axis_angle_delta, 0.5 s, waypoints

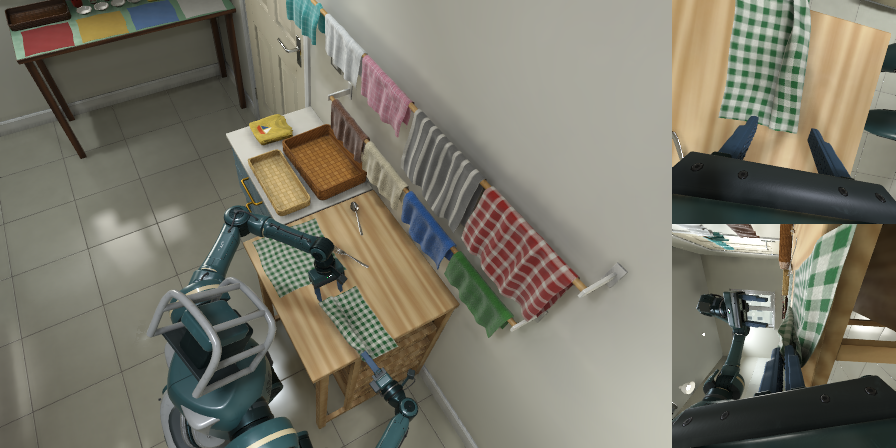R 460 -58 24, -11 99 0, 29 3 -96, 5. L 448 174 89, 1 -26 -96, -100 0 -1, 70. Base. Camera 72 -460 1510, 30 50 -81, 88 -48 3

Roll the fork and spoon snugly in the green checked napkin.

right position: 0.5 0.0 0.0; rotation: -0.11 0.99 0.00 21.3; gripper: 0.5
left position: 0.0 0.0 0.0
base: 0.0 0.0 0.0
